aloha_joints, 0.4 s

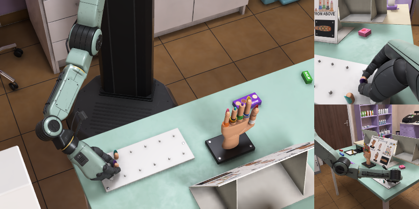R joints 8 35 49 53 -81 -37, 680 116 34, -37 52 -77, 82 57 0, 3, tips 19 40 148, 21 72 150, 8 53 82, -13 49 73. Torso joints 669. Base. Camera 1562 367 1562, -60 -8 -79, -14 99 1
[0.146, 0.611, 0.850, 0.917, -1.417, -0.644, 0.02, 0.019, 0.040, 0.148, 0.021, 0.072, 0.150, 0.008, 0.053, 0.082, -0.013, 0.049, 0.073, 0.669, 0.000, 0.000, 0.000]

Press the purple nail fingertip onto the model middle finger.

[0.146, 0.594, 0.956, 0.908, -1.471, -0.573, 0.00, 0.020, 0.052, 0.145, 0.023, 0.060, 0.147, 0.008, 0.053, 0.078, -0.013, 0.050, 0.069, 0.669, 0.000, 0.000, 0.000]
